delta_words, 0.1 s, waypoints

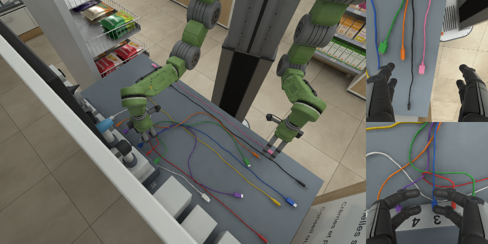R -162 752 399, -2 100 1, 63 2 -78, 23, tips 19 -19 131, 18 19 130, -18 19 130, -18 -19 131. L 396 753 359, 0 100 0, 62 0 79, 126, tips 18 74 147, 18 -74 147, -18 -74 147, -18 74 147. Base. Camera 821, 0 85 52, 100 -1 0

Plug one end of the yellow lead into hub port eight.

R away 30 cw 10 tipright 1 open 1t500500500i500500500m500501501r500500500 L right 0 cw 1i500500500 B500500500
